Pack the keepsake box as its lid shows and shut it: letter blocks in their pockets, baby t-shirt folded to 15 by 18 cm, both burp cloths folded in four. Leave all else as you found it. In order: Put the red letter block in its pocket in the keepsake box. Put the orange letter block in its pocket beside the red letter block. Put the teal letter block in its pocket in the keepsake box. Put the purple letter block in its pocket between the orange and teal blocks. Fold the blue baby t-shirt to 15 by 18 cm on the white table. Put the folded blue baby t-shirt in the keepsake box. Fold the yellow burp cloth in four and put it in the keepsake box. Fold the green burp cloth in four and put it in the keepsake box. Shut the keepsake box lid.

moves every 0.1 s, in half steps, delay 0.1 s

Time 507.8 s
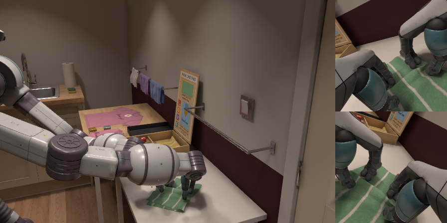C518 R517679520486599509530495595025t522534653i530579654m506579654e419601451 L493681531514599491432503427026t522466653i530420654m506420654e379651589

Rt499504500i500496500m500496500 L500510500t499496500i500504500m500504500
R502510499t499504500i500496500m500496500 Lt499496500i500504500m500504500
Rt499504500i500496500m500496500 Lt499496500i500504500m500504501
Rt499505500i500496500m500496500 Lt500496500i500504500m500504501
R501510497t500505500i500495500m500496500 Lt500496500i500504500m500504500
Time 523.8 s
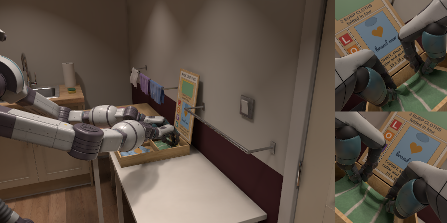C518 R505669630541586532570448550000t521546654i529567655m506566654e420608497 L495670652551586502414551493000t520453654i528434655m507435653e332644671

hold
hold
R504504501 L503504501499500498500
R507508502501500497500 L508506504501500497500
R510510503 L510510503501500497500
R510508503501500497500 L508506504501500497500
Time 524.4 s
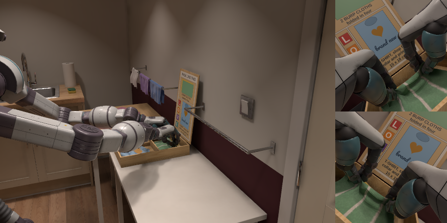C518 R506670630541585532569447549000t521546654i529567655m506566654e419609497 L496671653552586503415552493000t520453654i528434655m507435653e332644670

L503504503
L501502502
L500500500
hold
Rt504530488 Li501522491
Rt503521492i500487494m501496497 Lt503479492i501514494m499502498
Rt501504497i501504499m500506499 Lt502496497i502499498m499492500
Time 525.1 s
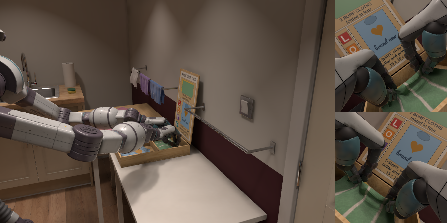C518 R507671631542585533569447549000t521546654i529567655m506566654e419610498 L496672653552585503415553493000t521453654i528434656m507435653e333645669

Rt500492499i500511499m500512500 Lt501508499i501488499m499486501
Rt500489500i500512499m500512500 Lt500511500i501485501m500487502
Rt500489502i500510500m500509501 Lt500512501i500487500
Rt500495501i500504500m500503501 Lt500505501i500496500
Rt500499500
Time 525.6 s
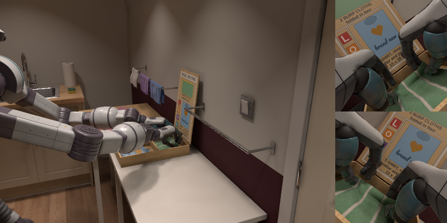C518 R507671631542585533569447549021t521537653i530579654m506579654e419610498 L496671653552585503415553493021t521462653i530420655m506421654e333645669

Rt500501500i500499500m500499500
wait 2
R503500501499500498500 L503500501501500497500
R505498502501500496500 L505498502501500496500
R508496504502500495500 L507496502501500496500
R509494501502500495500 L507494502501500496500
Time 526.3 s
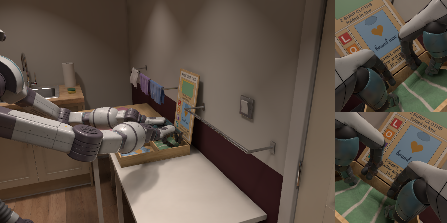C518 R507671631543584533568446549022t521537653i530579654m506580655e418611499 L497671653554584503416554493023t522464654i530420655m506420655e333645668

R509490501 L509490501502500495500
R507484502501500496500 L507486502
R505476502 L504476501501500497500
R500470500e510480492 L498468501
R494458496501500502500e516466484 L491460499501500502500
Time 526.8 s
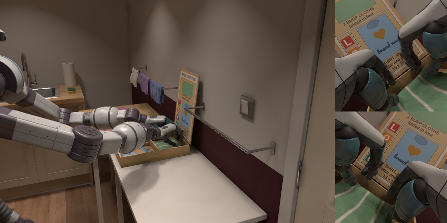C518 R509667632546582534566443549022t521537653i530579654m506579655e418611499 L499668654557582504418557494023t522464654i530420655m506420655e334646668

R484452491499500504500e516460473 L484452497499500504500
R476442481e520456461 L476442491498500505500
R472440469498500505500 L466440487498500505500e483474531
R468436456496500508500 L457436479498500505500e480472533
R462432445497500510500 L450432477496500508500
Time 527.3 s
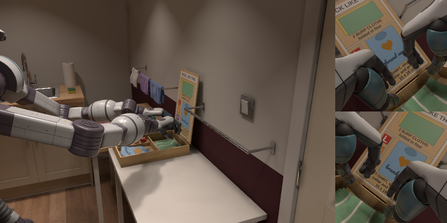C518 R506656629545583533567444548022t521537653i530579654m506579655e423601490 L495656653554584504416555493023t522464654i530420655m506420655e332640674

R457434432497500510500 L443436471497500510500
R456440422495500510500 L440440468497500510500
R454444416495500510500e504440408 L437444465497500510500
R451448415498500511500e499440407 L433450466495500510500
R453456415498500511500e494446409 L434458470495500510500
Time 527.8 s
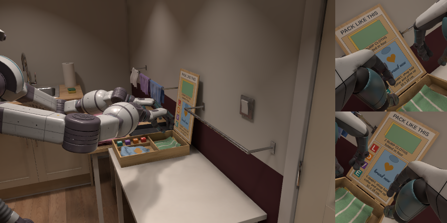C518 R494638610538587530571451550022t521537653i530579654m506579655e426587468 L479638645548588501413548492023t522464654i530420655m506420655e325634681

R456464416496498512500 L437464471496500512500
R462470426495498510500 L447470474497500510500
R471478442 L459478478498500507500
R484488467 L476490487
R494498489499500503500 L492498496
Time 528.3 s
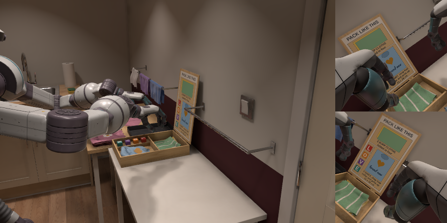C518 R483629591532590529575457551022t521537653i530579654m506579655e423577447 L464630638542591499410542490023t522464654i530420655m506420655e320628686

hold
R503502501
hold
hold
R499498498
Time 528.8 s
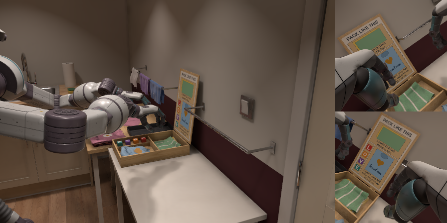C518 R482629588531591528575458551022t521537653i530579654m506579655e422576446 L462629637541591499409541490023t522464654i530420655m506420655e319628687

L500498500
hold
hold
hold
R505484507501502497500t500496500i500503500m500503500e503490508 L494500506498500501500t500502500i500498500m500498500
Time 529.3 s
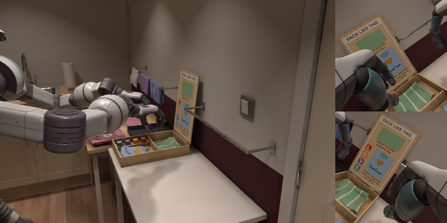C518 R482628588531591528575458551022t521537653i530579654m506579655e422576445 L462629637541591499409541490023t522464654i530420655m506420655e320628687

R510468516502504495500t500493500i500507500m500507500e505488515 L487498517t500506500i500494500m500494500
R515448524506508492500t500491500i500509500m500509500e508486523 L481496530497500503500t500509500i500491500m500491500
R517440530505510490500m500507500 L476496536495500504500t500508500
R520432533506510487500 L477494538493500505500
R520434533506510487500 L475496536493500505500
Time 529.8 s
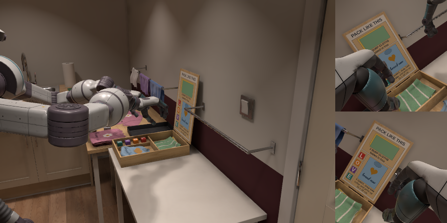C518 R485619593537588529575453546039t521528653i530588654m506588654e424573450 L458628642539592497408539489039t522472654i530412655m506412655e314624690

R522438533506510487500e510484535 L475496538495500504500
R524434534506510487500e509480539 L475496538496498506500e464456525
R525436536506510487500e509482544 L475496538496498506500
R527438535504510486500e509484544 L475494538498498505500
R531442536504508486500e509486544 L473498537498498505500
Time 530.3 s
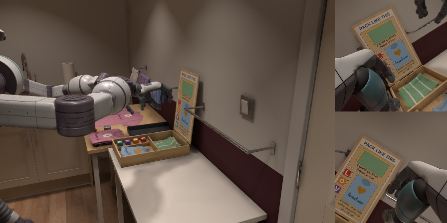C518 R492599602550581530573442536041t521527653i530589654m506589655e426570460 L451627652535593492407534486042t521473653i530411655m506411655e305613697

R534442537504508486500e508484546 L474496534500498506500
R536440536504508486500e506482553 L474496534502498506500
R535444539504508486500e504484549 L475496536502498506500
R537446538504508486500e504486554 L474498534500498506500
R539450539504508486500e503488556 L474498534500496506500
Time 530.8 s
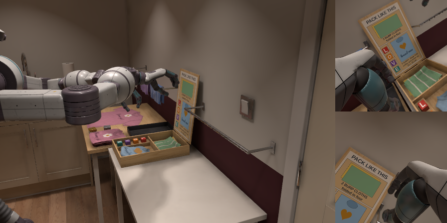C518 R502584612561574529568432529041t521527653i530589654m506589655e428565473 L444627662530595494406529485042t521473653i530411655m506411655e296602701

R545450539503508484500e501488557 L476496534502496506500
R552462539502506487500e500494559 L474500534500496506500
R558472539502504489500e500498559 L476498534500496506500
R564478537503504490500e497498558 L476496534502498506500
R568490536502502493500e496504561 L476500529502498506500
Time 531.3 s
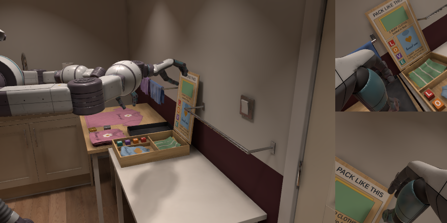C518 R515573623570566527561425524041t521527653i530589654m506589655e428562488 L437626671525597495405524482042t521473653i530411655m506411655e289588705

R567492534502502493500e492504562 L480498528499496504500
R559498530502500495500e493506558 L483500523499496504500
R552500527502500495500e492508551 L486500520
R540500518e493508541 L488502515501498502500
R527498512503500497500e495504529 L491500511501498502500
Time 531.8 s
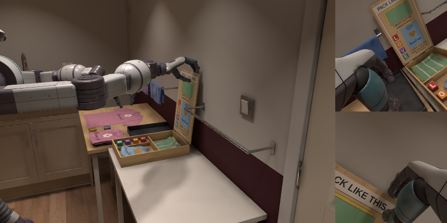C518 R530571630573563527559422522041t521527653i530589654m506589655e426563504 L432626677522597496404521480042t521473653i530411655m506411655e284589704

R515498506
hold
hold
R502500499
hold
hold
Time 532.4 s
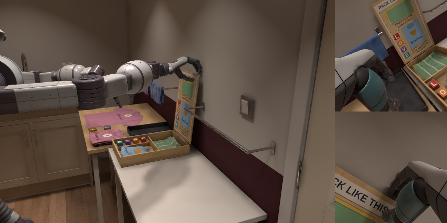C518 R534571632574561527558421521041t521527653i530589654m506589654e426563508 L431626678522598496404520479042t521473653i530411655m506411655e283591704

hold
L501502502
hold
Rm500501500
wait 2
R500502500
R499506498
R497508499
R497510499
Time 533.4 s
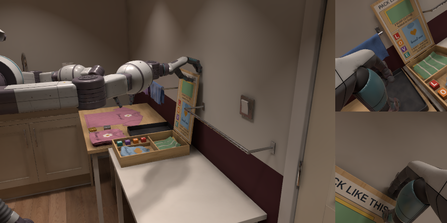C518 R533571632574561527558421521041t521527653i530589654m506589654e426564507 L431626679522598496404520479042t521473653i530411655m506411655e283591704

R498510501
R500512500
R498512501
R500514500
R500514500
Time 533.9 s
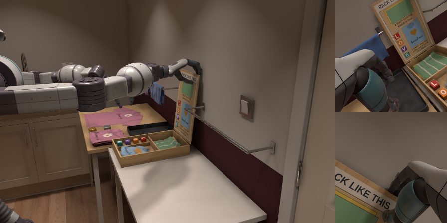C518 R533574632574561527558421521042t521527653i530589654m506590654e426565507 L431626679522598496404520479042t521473653i530411655m506411655e283591704

R500514500m500499500
R498512501
R498510501
R500508500
R500508500i500498500
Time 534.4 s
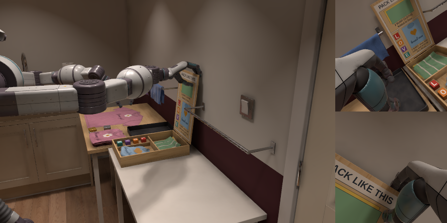C518 R533577632574562527558421521042t521527653i530590655m506589654e426568507 L431626679522598496404520479042t521473653i530411655m506411655e283591704

hold
Ri500497500
hold
Ri500496500
hold
R497502499i500495499
R493502498
R490502497498500501500i500495499
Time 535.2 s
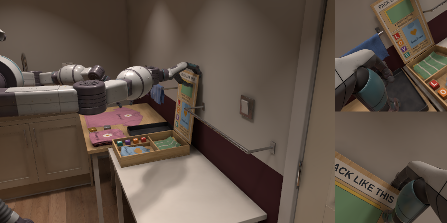C518 R533578632574561527558421521042t521527653i530590655m506589654e426568507 L431626679522598496404520479042t521473653i530411655m506411655e283591704

R488502496
R488500496e502492489
R488498496
R488498496
R488498496
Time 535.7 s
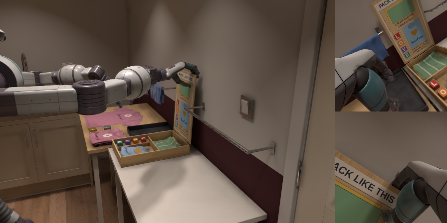C518 R530578630574562527558421521041t521527653i530588654m506589654e426567504 L431626679522598496404520479042t521473653i530411655m506411655e283591704

R489498498
R489498498499500503500i500499500
R488500496
R488498496
R488500496i499500500
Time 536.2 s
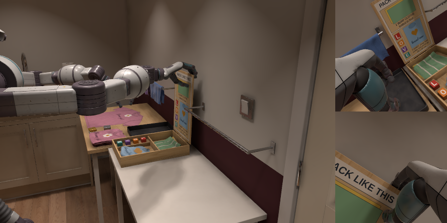C518 R527577629573563527559422522041t521527653i530588654m506589654e427567502 L431626679522598496404520479042t521473653i530411655m506411655e283591704

R490498497
R490500497i500501500
R488500496
R488500496e501492491
R488500496501500502500
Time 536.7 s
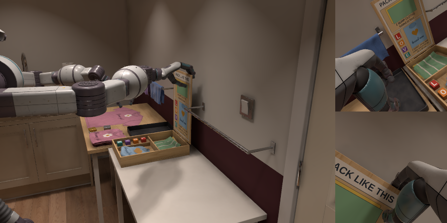C518 R524577628573563527559422522042t521527653i530590654m506589654e427567499 L431626679522598496404520479042t521473653i530411655m506411655e283591704

R488498496
R488502496
R490500497498500501500
R490502497i500498500
R488502496
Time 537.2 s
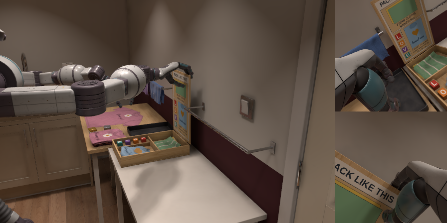C518 R521577627573564526560423522042t521527653i530590655m506589654e427566497 L431626679522598496404520479042t521473653i530411655m506411655e283590704

R488502496
R488500496
R490500495
R490502497501500502500
R489502498
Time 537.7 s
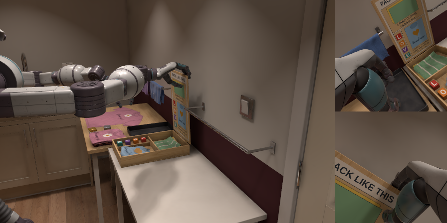C518 R518577626572564526560423522042t521527653i530589655m506589654e428566495 L431626679522598496404520479042t521473653i530411655m506411655e283590704

R488500496i500498500
R488500496
R490500495498500501500
R490502495e502492493
R490502495
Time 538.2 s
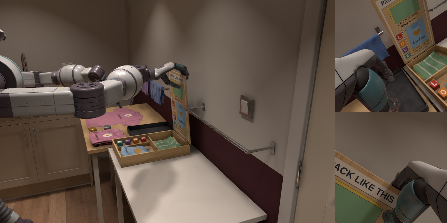C518 R515578625572565526561424522041t521527653i530589655m506589654e428567493 L431626679522598496404520479042t521473653i530411655m506411655e283590704

R488502496i500499500
R489500498
R489502498
R489502498
R488502496 L500500500
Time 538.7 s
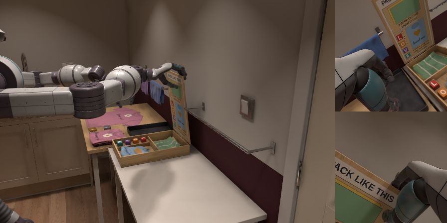C518 R512578624572565526561424522041t521527653i530589655m506589654e428566491 L431626679522598496404520479042t521473653i530411655m506411655e283591704

R488502496501500502500
R490502495i500500499
R490502495
R490502495498500501500
R489500498e500492494
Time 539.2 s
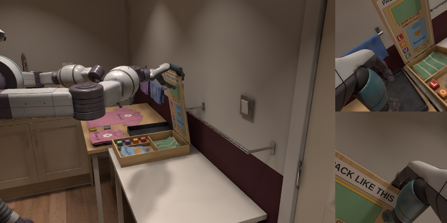C518 R510579623571565526561424522041t521527653i530589654m506589654e428567489 L431626679522598496404520479042t521473653i530411655m506411655e283591704

R489500498i500499501e500492494
R488502496
R488504496
R490504495i500499500
R490504497
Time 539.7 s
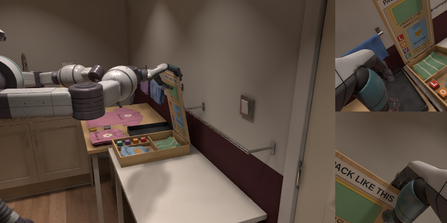C518 R506579622571565526561424523042t521527653i530590655m506589654e428566487 L431626679522598496404520479042t521473653i530411655m506411655e283591704

R489502498
R489502498499500503500
R490502495
R490502495
R488504496i500498499
